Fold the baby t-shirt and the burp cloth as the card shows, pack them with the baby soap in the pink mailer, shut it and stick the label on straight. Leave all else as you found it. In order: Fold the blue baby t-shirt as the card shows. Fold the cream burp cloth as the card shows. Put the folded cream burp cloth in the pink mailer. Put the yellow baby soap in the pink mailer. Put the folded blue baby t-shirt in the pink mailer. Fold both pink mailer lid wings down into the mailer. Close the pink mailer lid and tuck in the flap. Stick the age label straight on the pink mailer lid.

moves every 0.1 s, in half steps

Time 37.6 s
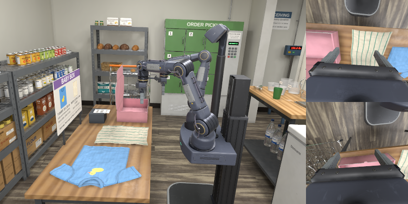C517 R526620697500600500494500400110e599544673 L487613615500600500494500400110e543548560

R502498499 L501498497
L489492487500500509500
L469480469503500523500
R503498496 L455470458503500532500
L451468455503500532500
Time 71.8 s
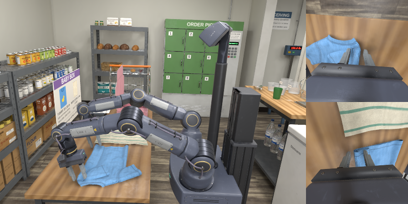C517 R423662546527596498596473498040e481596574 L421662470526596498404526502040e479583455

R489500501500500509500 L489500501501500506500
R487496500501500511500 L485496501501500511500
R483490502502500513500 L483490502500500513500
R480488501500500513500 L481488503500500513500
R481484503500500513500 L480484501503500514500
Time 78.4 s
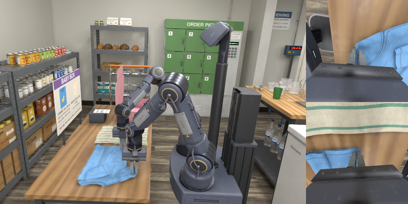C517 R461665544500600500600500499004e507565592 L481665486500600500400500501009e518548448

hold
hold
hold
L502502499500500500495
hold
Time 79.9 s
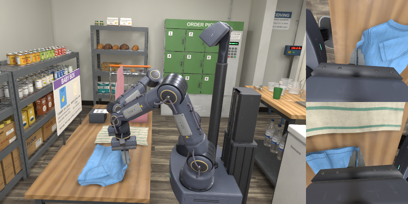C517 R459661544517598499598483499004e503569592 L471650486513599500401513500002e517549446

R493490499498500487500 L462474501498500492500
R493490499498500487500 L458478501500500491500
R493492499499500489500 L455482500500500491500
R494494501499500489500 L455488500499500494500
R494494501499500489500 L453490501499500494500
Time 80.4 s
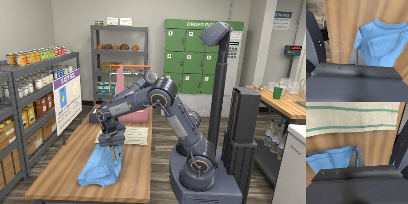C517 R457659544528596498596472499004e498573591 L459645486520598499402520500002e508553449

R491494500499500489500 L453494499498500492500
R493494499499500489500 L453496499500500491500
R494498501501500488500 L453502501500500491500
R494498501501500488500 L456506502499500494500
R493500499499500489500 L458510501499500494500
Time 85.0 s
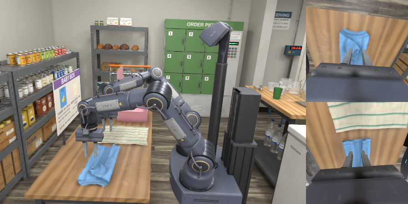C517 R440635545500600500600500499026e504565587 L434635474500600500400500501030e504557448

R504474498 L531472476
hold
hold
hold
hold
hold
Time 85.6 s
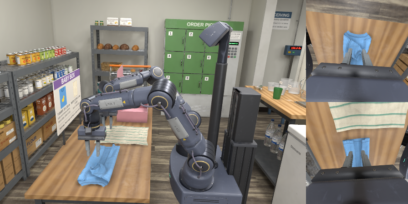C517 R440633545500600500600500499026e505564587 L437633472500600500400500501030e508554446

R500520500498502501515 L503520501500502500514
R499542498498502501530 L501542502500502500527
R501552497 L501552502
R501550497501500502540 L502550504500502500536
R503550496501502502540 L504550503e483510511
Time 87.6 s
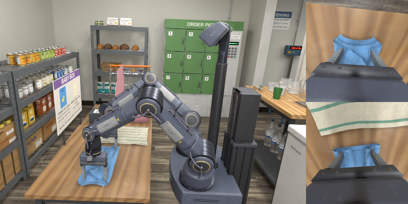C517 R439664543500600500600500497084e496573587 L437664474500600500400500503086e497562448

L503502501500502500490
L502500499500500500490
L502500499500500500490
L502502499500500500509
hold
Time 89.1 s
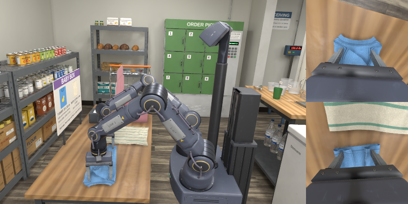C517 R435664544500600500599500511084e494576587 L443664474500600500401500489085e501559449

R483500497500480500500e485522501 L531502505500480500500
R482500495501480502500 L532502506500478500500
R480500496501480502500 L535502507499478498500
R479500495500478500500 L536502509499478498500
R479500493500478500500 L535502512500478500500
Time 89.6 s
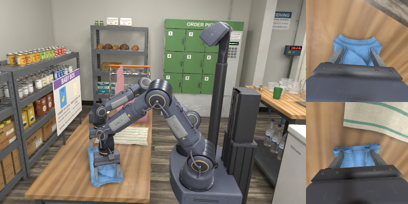C517 R429664543500600500595500533084e490581586 L451664476500600500405500468085e505555450

R479500490500476500500 L537502511500476500500
R479500488500476500500 L538502513500474500500
R480500487500476500500 L537502515499474498500
R480500487499474503500 L536502518499474498500
R482500487501474502500 L536502518500476500500
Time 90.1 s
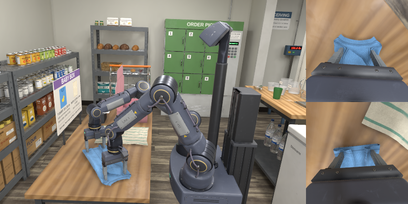C517 R423664539500600500584500554084e487586582 L460664480500600500415500447085e510552453

R481500485500476500500 L536502518500476500500
R482500482500476500500 L534502519500474500500
R482500482500476500500 L533502522500474500500
R484500481500476500500 L531502522500476500500
R486500480500476500500 L529502523500476500500
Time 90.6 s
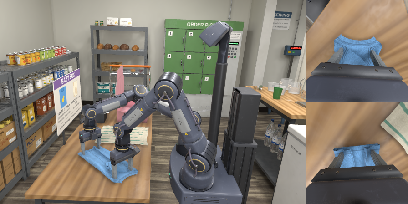C517 R418664535501600500570500572084e483590576 L468664485499600500430500429085e514549456

R488500481501478502500 L527502522499476498500
R488500481499478503500 L526502521499478498500
R490500480498478501500 L524502522500480500500
R493500481500482500500 L522502522500480500500
R494500483500482500500 L521502521500482500500
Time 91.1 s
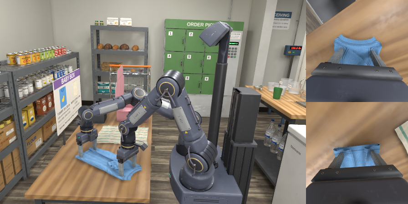C517 R415664530500600500554500584084e481594571 L473664491500600500446500416085e516548460

R494500483500482500500 L519502520500482500500
R496500482500486500500 L516502519500484500500
R496500484500486500500 L515502517500486500500
R497500486501488502500 L514502515500486500500
R498500487501490502500 L512502514500488500500
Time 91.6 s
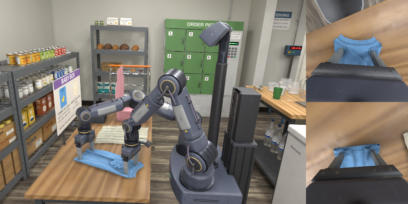C517 R413664525500600500542500591084e480596566 L477664496499600500458500409085e518547464

R499500494500494500500 L509502509
hold
hold
R503480501 L503484501
R503462501 L503468501
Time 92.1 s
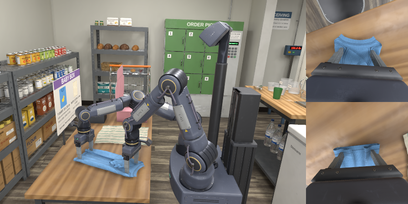C517 R413662525500600500541500591084e480596565 L477662496500600500459500409085e519546464

R502450499 L503458501
R506454499498502501497 L503462501500502500496
R527472496496514500500 L501476497503514501500
R547490492496528500500e515470539 L501492493505528502493
R558498487495534498500e519470542 L499500489505532502500
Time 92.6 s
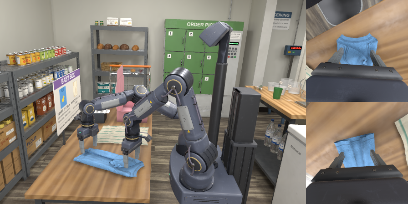C517 R420654523500600498553502585081e483589569 L477656495499600503447502415078e524545458

R560498486495534498492e521468539 L499500489504534504500
R558496487493534499500 L500500491504534504496
R559498489493534499497 L500500491504534504492
R558498487495534498500 L500500491506534504500
R560498486495534498496 L499500489506536504496
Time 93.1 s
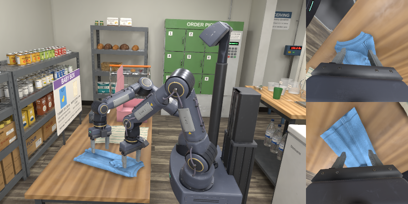C517 R436654520499600492577506563066e489579578 L477656493497600508422503437066e524545452

R558498487495534498500 L499500489504534503500
R557498489495534498496 L500500491504534503497
R558496487493534499500 L500500491506534504500
R558496487493534499496 L502500490506534504496
R558498487493534499500 L502498490504534504500
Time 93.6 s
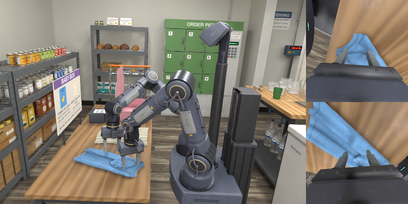C517 R451654516496599487593508535058e498570582 L476656490498599514406503465059e524546447

R558498487495534498497 L500500491504534504496
R559498489495534498500 L500500491506534504500
R556496488493534499496 L502500490505534502496
R556496488493534499500 L502498490504534504500
R559498489495534498496 L500498491504534504497
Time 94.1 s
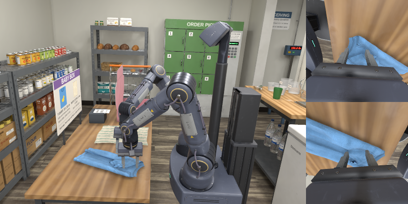C517 R466653513492598483600509502047e507561582 L476656487500598519400500497048e524547442

R559498489495534498500 L502500490506534504500
R556498488495532498496 L502500490505534502496
R558498487493534499500 L502500490504536504500
R556498488493534499497 L502500490504534504496
R555498490495534498500e530480494 L502500490506534504500
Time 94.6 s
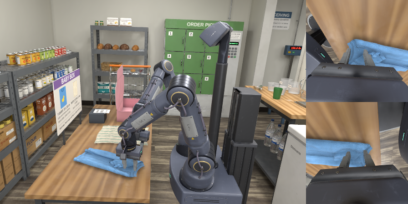C517 R482653510487597481595507470040e517553580 L476657485503597523405496530040e523548439

R551500490495532498500 L500500491505532502500
R532510488495520498500 L500504496501520502500
R509520487 L502508499
R496528488 L503510501
R495526489 L502510499
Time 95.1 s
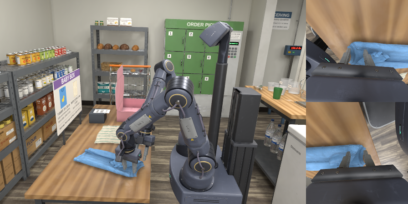C517 R486658507486597480591505459040e518552576 L476659484505597524409495541040e522549437

R499514494
R501504497
hold
hold
L501500502
hold
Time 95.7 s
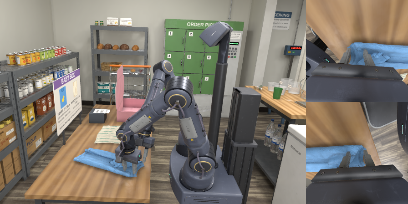C517 R486659506486597480591505459040e516552574 L476659484505597524409495541040e521550437

R501500502 L501502502
R499506503 L499506503
R498512501 L500512504
R496514502 L498512505
R499512503 L500510504
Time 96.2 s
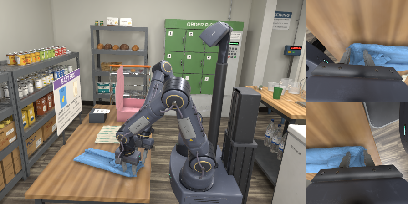C517 R485662506486597480591505459040e514553573 L475662484506597524409495541040e519551438

R501508502 L502508504
R502504499 L503506501
R503504501 L502504499
R501506502 L502504499
R501506502 L501506502
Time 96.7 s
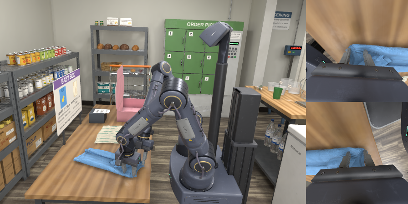C517 R485664506486597480591505459040e513554572 L475664485505597524409495541040e517551438

hold
R503502501 L503502501
hold
hold
hold
R502502499500500500494 L503502501502500499495
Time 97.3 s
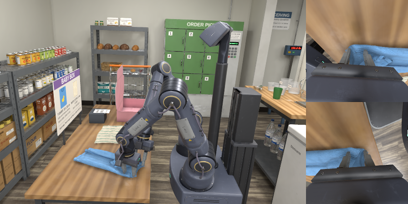C517 R485664506485597480591505459040e513554572 L475664485505597524409495541040e517551438

hold
L503502501500500500500
R503502501500500500490
hold
R504502500500500500509
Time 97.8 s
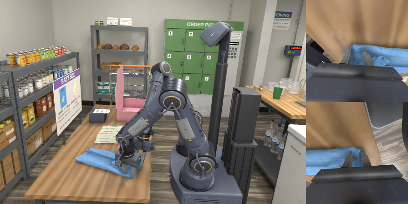C517 R485664506485597480591506459027e513554572 L475664485505597524409495541035e517551438

hold
hold
hold
hold
R502502499502500499496 L502502499500500500497
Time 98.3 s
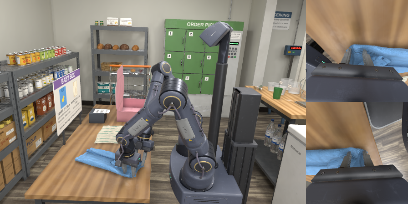C517 R485664506485597480591506459036e513554572 L475664485505597524409495541035e517551438

hold
L504502500
R503500501
hold
hold
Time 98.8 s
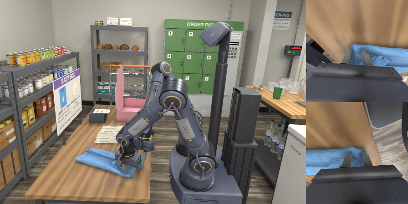C517 R485664506485597481591506459032e513554571 L476664485505597524409495541032e517551438

R503502501499500498496 L502502499500500500495
hold
L504502500
R504502498
R504502498500500500496 L504502500499500498497
hold
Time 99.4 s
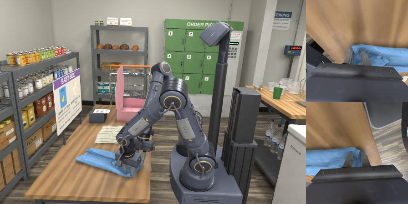C517 R485664506485597480591505459024e513554571 L476664485505597524409494541025e517551438

L504504498
hold
R504502500500500500496 L504502500500500500495
hold
hold
hold
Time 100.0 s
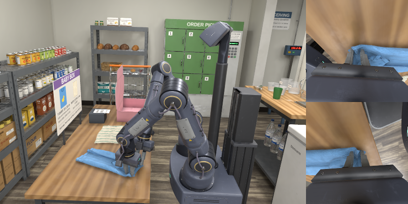C517 R485664506485597481591506459020e513554571 L476664485505597524409494541020e517551438

R504502500499500498496 L505504497499500498497
hold
hold
hold
R504502500500500500496 L504504500499500498495
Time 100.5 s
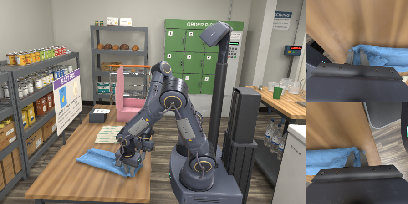C517 R486664506485597480591505459014e513554571 L476664484505597524409494541013e517551438

L506504499
hold
hold
R504502500500500500493 L504504498500500500493
R504502500500500500493 L505502497500500500493
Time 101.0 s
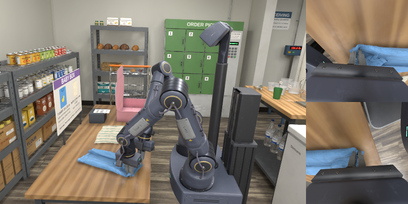C517 R486664506485597480591506459006e514553571 L476664484505597524409494541006e517551438

hold
hold
hold
R502502499500500500490 L504502500499498498490
hold
R503502501
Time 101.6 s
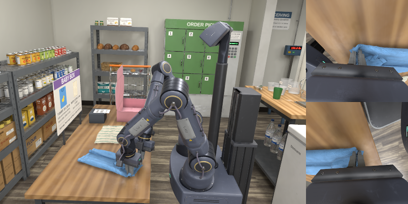C517 R486664506485597480591506459004e514553571 L476664484505597524409494540006e518551438

hold
hold
hold
hold
R506490499 L505490497
R510476497 L509478496
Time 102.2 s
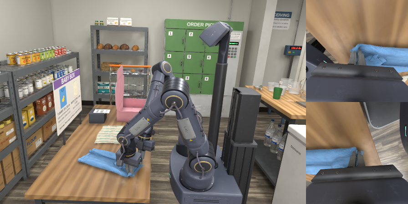C517 R487663506485597480591506459004e514553571 L477663484505597524409495541005e518551438

R512470496 L512470496
R512468496 L513468496
R517468494 L517468494
R522466491 L522466491
R526466489 L524464490
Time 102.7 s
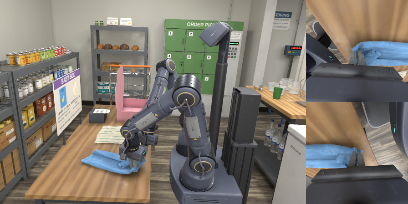C517 R491654504485597480591506459004e520550574 L481654482505597524409495540005e528548436

R526464489 L526464489
R526464489499498498500 L526466489
R526466489 L526466489
R526472489 L528470488
R528476488 L528476488
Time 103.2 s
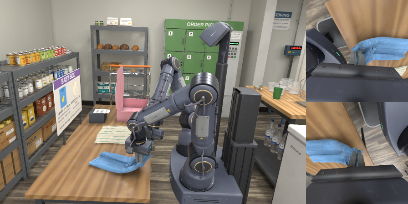C517 R498645501486597480591505459004e526547576 L488645479505597524409495540005e541545434

R530476488 L528478488
R530476488 L530476488
R530476488 L530476489
R528476488 L529476490
R513472496498500496500 L513472496498502496500
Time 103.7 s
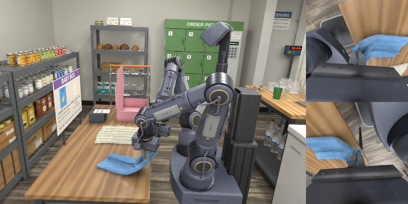C517 R505639497486597480591505459004e531545576 L495639476506597524409495541005e554544433

R497470504496500493500 L496468502496502493500
R483476511496500491500 L480476510496500491500
R473484513496500491500 L473484513496500491500
R470488515498500492500 L470488515496500491500
R470488515498500492500 L470488515496500493500
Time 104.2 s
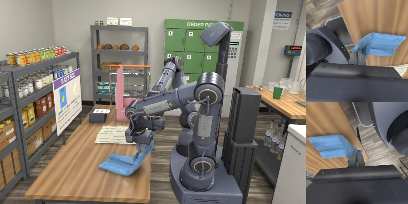C517 R499634500493597477591497459004e531546580 L490634478513597521409503541005e546545434

R471488514496500493500 L471488514496500493500
R471490514496500491500 L471488514496500493500
R470492515496500491500 L470494515496500491500
R468496516496502491500 L468498516496500491500
R468500516496500491500 L468498516496500491500
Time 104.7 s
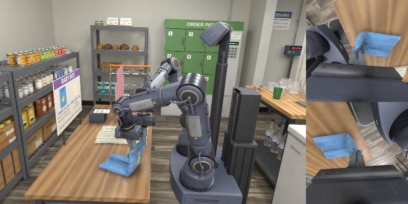C517 R490631504501596473590488459004e527549583 L481632482521596517410512541005e532546436

R469500518496500491500 L468498516496498491500
R468498516496500491500 L468500516496498491500
R468500516495500489500 L468500516495500489500
R466506517494500487500 L468506516494500487500
R466512517496500487500 L466512517494500487500
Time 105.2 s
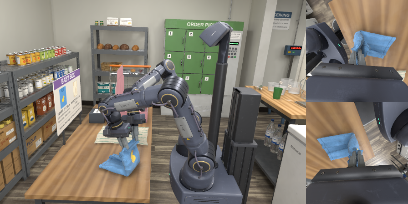C517 R480633509512594468589476460004e520553586 L470633487531594512411524539005e517550441

R466514517496500487500 L466514517494500487500e439524535
R470512515494500487500e460530513 L470514515496500487500
R483508511496500491500 L483508511496500491500
hold
hold
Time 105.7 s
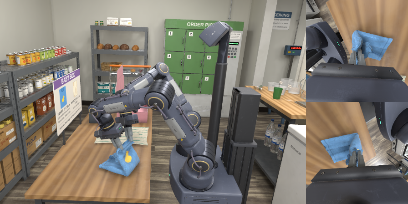C517 R474635511519592465586467461004e513558588 L465635490539592509414533538005e506555447

hold
R495506503498500496500 L493506504498500496500
R486514507496500493500 L485514505498500492500
R482516509496500491500 L483518506497500490500
R486516507496500491500 L485516505496500491500
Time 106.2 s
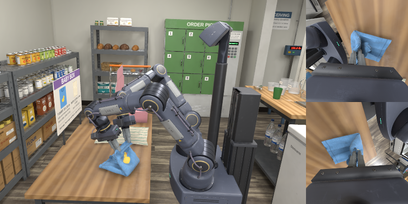C517 R471638512524590463585462462004e509561588 L461638491544590508416538538005e501558449

R486516507496500491500 L486516507496500493500
R486516507496500493500 L486516507496500493500
R484516508496500493500 L484516508496500491500
R484516508496500491500 L486516507496500491500
R486516507496500491500 L487516506496500493500
